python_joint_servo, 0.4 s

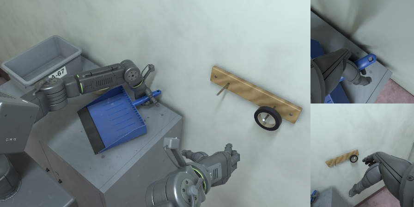R joints 45 131 -10 143 95 -40 116, 383 -271 419, 56 55 -61, 71 -70 3, 81, tips 13 -10 103, 18 89 104, 3 90 105, -11 90 102, -24 88 86. L joints 71 23 -72 49 78 -66 99, 687 132 41, 6 -77 -63, -36 -61 71, 0, tips 13 -10 105, 16 -24 86, 8 -21 72, -6 -20 70, -15 -22 70. Torso joints 776. Camera 9 -438 986, 53 44 -73, 64 -77 0
right.servo_j([0.792, 2.288, -0.181, 2.498, 1.664, -0.705, 2.020])
right.gripper.move(0.081)
right.move_thumb(0.013, -0.010, 0.103)
right.move_index(0.018, 0.089, 0.104)
right.move_middle(0.003, 0.090, 0.105)
right.move_ring(-0.011, 0.090, 0.102)
right.move_little(-0.024, 0.088, 0.086)
left.servo_j([1.235, 0.397, -1.250, 0.847, 1.354, -1.146, 1.724])
left.gripper.move(0.000)
left.move_thumb(0.013, -0.010, 0.105)
left.move_index(0.016, -0.024, 0.086)
left.move_middle(0.008, -0.021, 0.072)
left.move_ring(-0.006, -0.020, 0.070)
left.move_little(-0.015, -0.022, 0.070)
torso.move(0.776)

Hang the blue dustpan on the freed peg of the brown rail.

right.servo_j([0.793, 2.288, -0.182, 2.499, 1.665, -0.705, 2.019])
left.servo_j([1.241, 0.400, -1.249, 0.856, 1.353, -1.154, 1.732])
left.move_thumb(0.012, -0.014, 0.105)
left.move_index(0.016, -0.023, 0.086)
left.move_middle(0.008, -0.020, 0.068)
left.move_ring(-0.007, -0.022, 0.061)
left.move_little(-0.012, -0.018, 0.060)
